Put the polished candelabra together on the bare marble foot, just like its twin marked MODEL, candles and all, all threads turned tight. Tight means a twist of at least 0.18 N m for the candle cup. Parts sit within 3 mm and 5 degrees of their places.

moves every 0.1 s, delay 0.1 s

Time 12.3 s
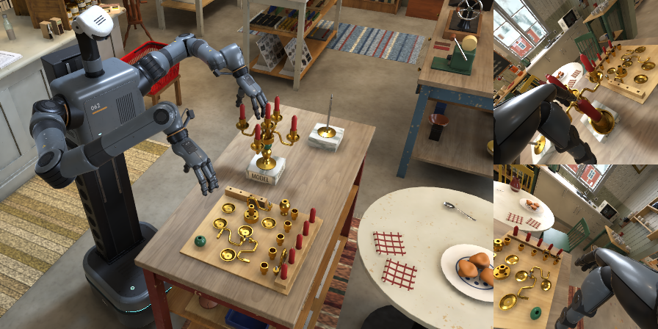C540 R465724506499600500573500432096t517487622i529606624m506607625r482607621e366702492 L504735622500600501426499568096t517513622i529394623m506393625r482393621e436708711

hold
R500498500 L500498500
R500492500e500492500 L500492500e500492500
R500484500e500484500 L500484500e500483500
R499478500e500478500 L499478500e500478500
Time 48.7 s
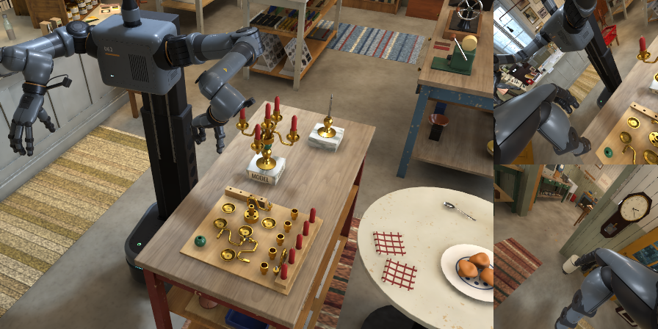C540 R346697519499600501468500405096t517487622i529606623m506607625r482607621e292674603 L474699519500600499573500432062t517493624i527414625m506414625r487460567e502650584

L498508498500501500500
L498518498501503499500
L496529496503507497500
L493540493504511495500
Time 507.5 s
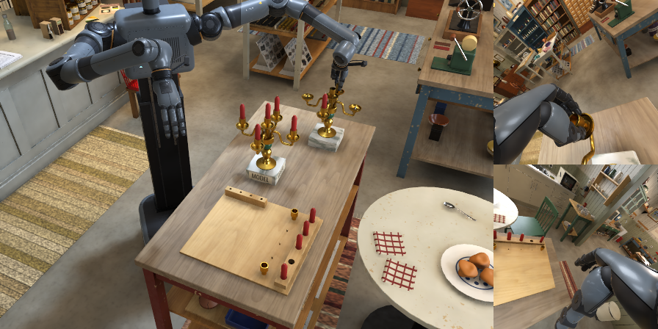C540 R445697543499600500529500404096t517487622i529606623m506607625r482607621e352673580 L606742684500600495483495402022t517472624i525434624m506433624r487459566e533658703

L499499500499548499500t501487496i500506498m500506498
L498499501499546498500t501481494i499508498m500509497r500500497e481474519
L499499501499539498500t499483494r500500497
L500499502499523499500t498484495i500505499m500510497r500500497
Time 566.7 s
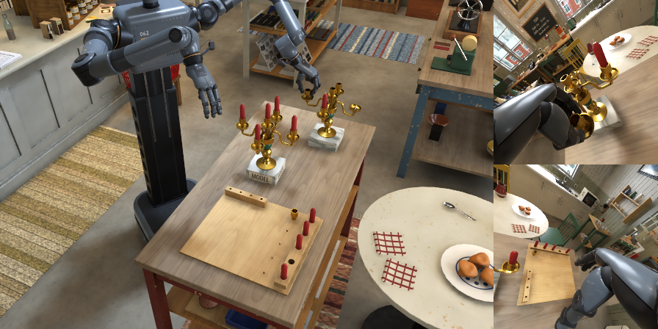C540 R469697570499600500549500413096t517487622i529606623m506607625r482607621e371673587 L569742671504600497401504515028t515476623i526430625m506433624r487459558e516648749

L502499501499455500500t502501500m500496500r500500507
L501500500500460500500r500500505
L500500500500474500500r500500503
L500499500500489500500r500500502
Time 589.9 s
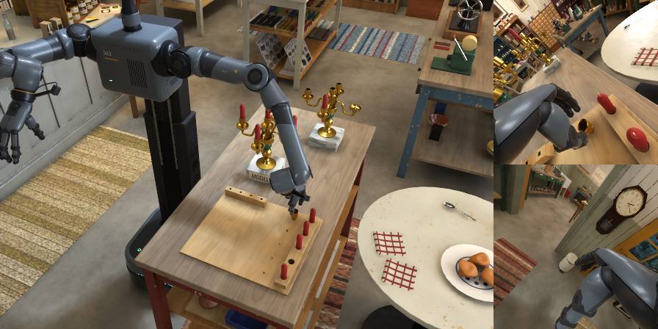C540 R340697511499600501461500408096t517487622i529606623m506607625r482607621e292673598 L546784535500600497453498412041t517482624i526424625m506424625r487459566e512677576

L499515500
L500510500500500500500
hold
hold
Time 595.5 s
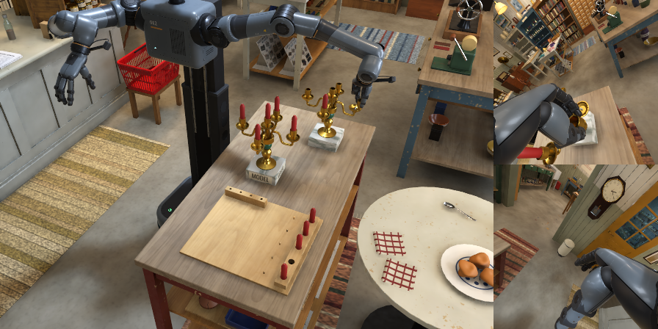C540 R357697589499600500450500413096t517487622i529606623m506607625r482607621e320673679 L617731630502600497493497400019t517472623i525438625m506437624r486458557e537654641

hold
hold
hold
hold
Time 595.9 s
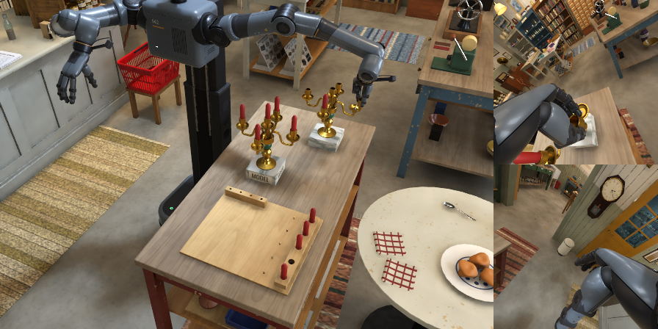C540 R357697590500600501450500413096t517487622i529606623m506607625r482607621e321673684 L618731631502600498492498400019t517472623i525438625m506437624r486458557e538654643

hold
hold
hold
hold
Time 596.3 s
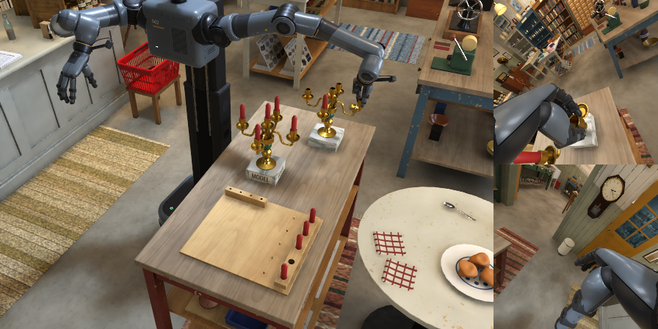C540 R358697591499600501450500413096t517487622i529606623m506607625r482607621e321673683 L618731631502600498493498400019t517472623i525438625m506437624r486458557e538654643

hold
L500500507500497500500
L500501516499493501500
L500503525499488502500
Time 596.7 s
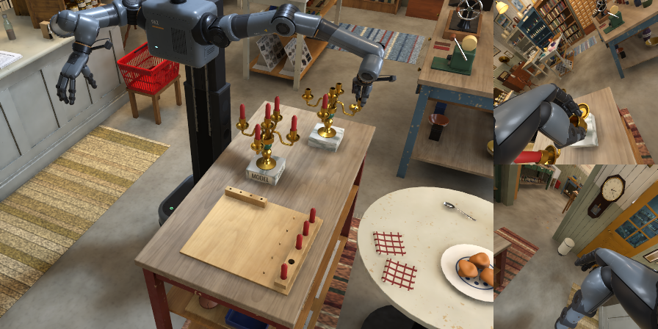C540 R357697590500600501450501413096t517487622i529606623m506607625r482607621e321673683 L618731633502600498496498400019t517472623i525438625m506437624r486458557e538654643

L500504530498484503500
L500506528498484503500
L500508523499486502500
L500508515499491501500
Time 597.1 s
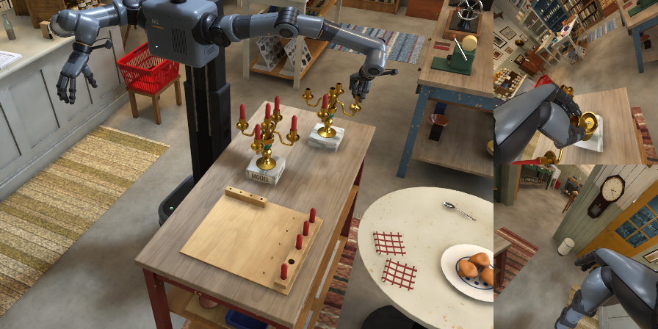C540 R357697591500600501450500413096t517487622i529606623m506607625r482607621e321673683 L618734645498600495518495402019t517472623i525438625m506437624r486458557e540657645

L499507507499496501500m500509497
L499504503
L500501501500499500500
L500500500
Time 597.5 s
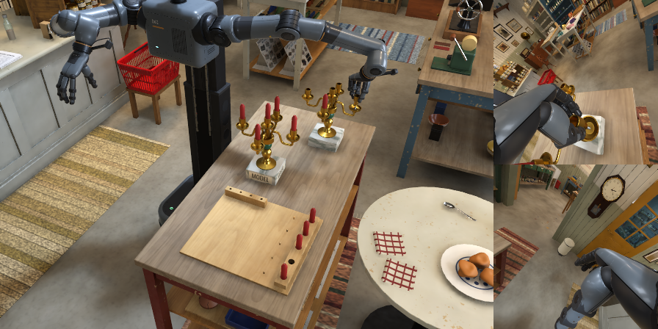C540 R357697590499600501450500413096t517487622i529606623m506607625r482607621e321673683 L618737648497600494524495403019t517472623i525438625m506437625r486458557e542660646

hold
hold
hold
L501501499500500501500
L501503499501500502500
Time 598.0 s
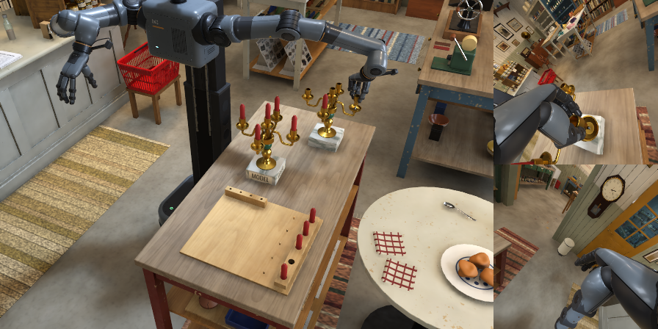C540 R357697590499600501450500413096t517487622i529606623m506607625r482607621e321673683 L618737647497600494525495403019t517472623i525438625m506437625r486458557e542660646

L500506500501500502500
L500508500
L500509501
L500508500
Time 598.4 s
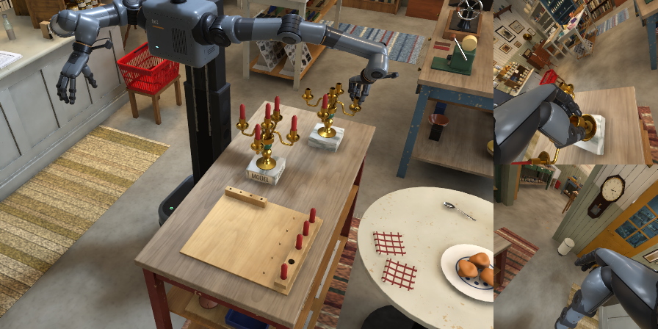C540 R357697590499600501450500413096t517487622i529606623m506607625r482607621e321673683 L618740647495600495525496403019t517472623i525438625m506437625r486458557e543664647

L499505500
L499503500
hold
hold
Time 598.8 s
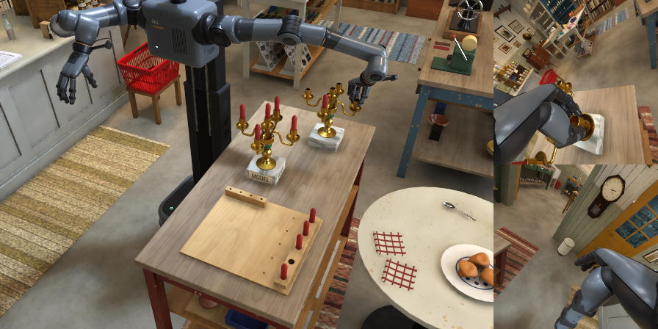C540 R357697590499600501450500413096t517487622i529606623m506607625r482607621e321673683 L618742647495600495525496403019t517472623i525438625m506437625r486458557e544665647

L500500500500509500500t501485496i499508498m500508497r500499500
L500500499499519500500t501488497i500507498m500507497
L499499499499526501500t500492498i500505499m500505498
L499499499499531501500t500494499i500503499m500504499
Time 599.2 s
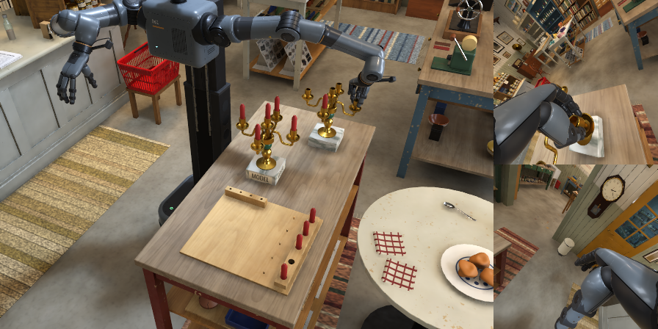C540 R357697590499600501450500413096t517487622i529606623m506607625r482607621e321673683 L618742647494600495506496400019t517473623i525438625m506437625r486457556e542661646

L500500499499535501500m500503499
L500500499499538501500r500501501
L499500499499537501500
L499500499499532500500t500494499
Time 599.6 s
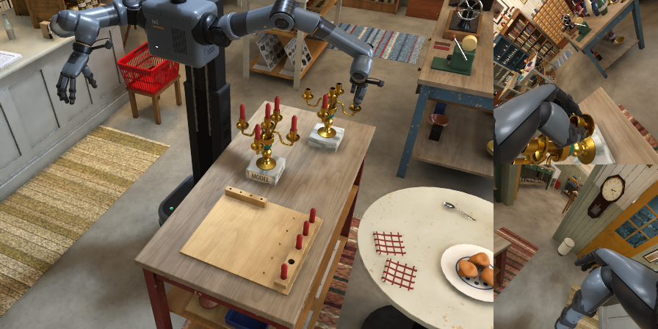C540 R357697590499600501450500413096t517487622i529606623m506607625r482607621e321673683 L618742647491600499454495411020t517473624i525437625m506436625r486457557e536648644

L499500500499518500500
L500500500499506500500t500495499r500500501
hold
Lt499495499
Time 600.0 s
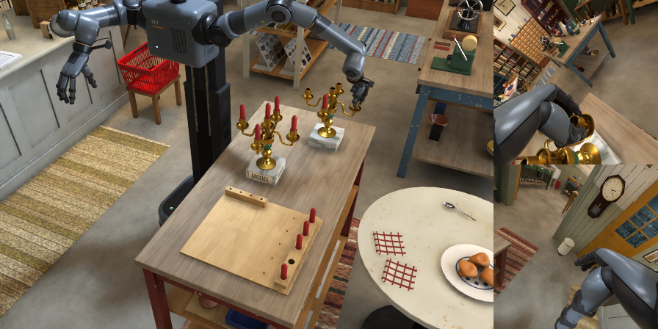C540 R357697590499600501450500413096t517487622i529606623m506607625r482607621e321673683 L618741646491600500435494424020t518473624i525437625m506436625r487458558e533642644

Lt499496499i500502499m500502499
Lt500499500i500501500m500501500
L500500501501499500500t500501500i500499500m500499500
Lt500501500i500499500m500499500
L500500500500497500500t500502500i500498500m500498500
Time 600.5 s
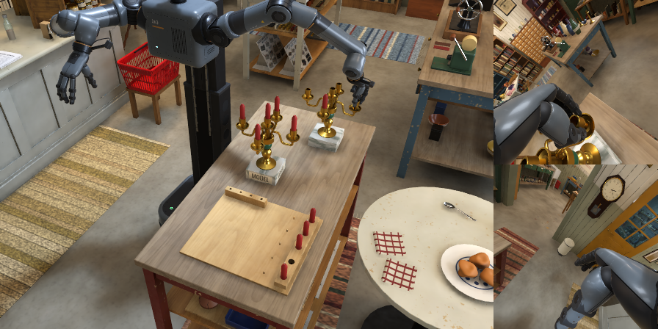C540 R357697590499600501450500413096t517487622i529606623m506607625r482607621e321673683 L618741646491600500436495424022t518475624i525436625m506436625r487458558e533642644

L500499501497483501500t500503500i500497500m500497500
L500499502495467501500t500505500i501492500m500492500r500501501
L499500503494455500500i501492500m500492499r500501504
L499500503494448498500t499502500i501495500m500495500r500501505
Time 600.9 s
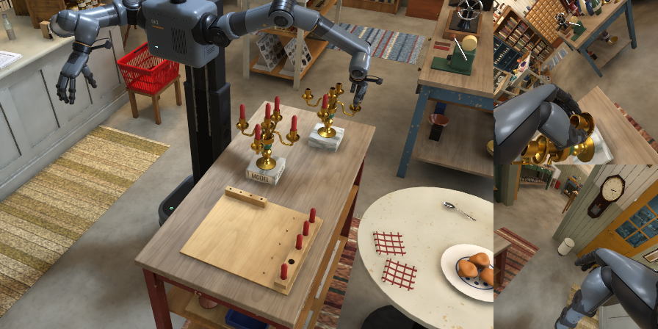C540 R357697590500600501450500413096t517487622i529606623m506607625r482607621e321673683 L618741647491599492465489407031t518478624i526430625m506430625r487458559e535646644

L499500502494445497500m500499500r500501505
L498500502495445496500r500501505
L496499501496445495500
L496499500497445493500
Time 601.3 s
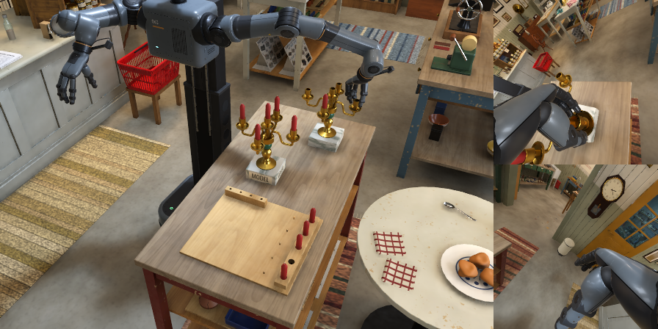C540 R357697590500600501450500413096t517487622i529606623m506607625r482607621e321673683 L618741647508598481544480413036t517479624i526427625m506427625r487460565e541657646

L497499499499445495500
L498500499501446497500
L499501499502446498500
L500501498502446499500
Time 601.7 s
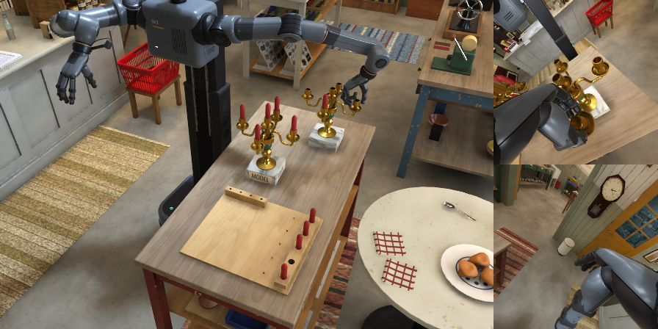C540 R357697590500600501450500413096t517487622i529606623m506607625r482607621e321673683 L617741647525597495593474474036t517479624i526427625m506427625r487460566e544663648

L500500498501445499500
L501500498502445498500
L501500498502445498500
L501500498502445498500
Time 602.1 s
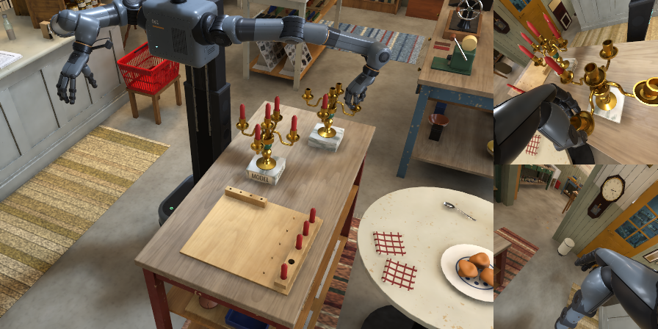C540 R357697591499600501450500413096t517487622i529606623m506607625r482607621e321673683 L617741647521596518581473551036t517479624i526427625m506427625r487460566e545666650

L502500499502446498500
L502500499502446498500
L502500499502446498500
L502500500502445498500
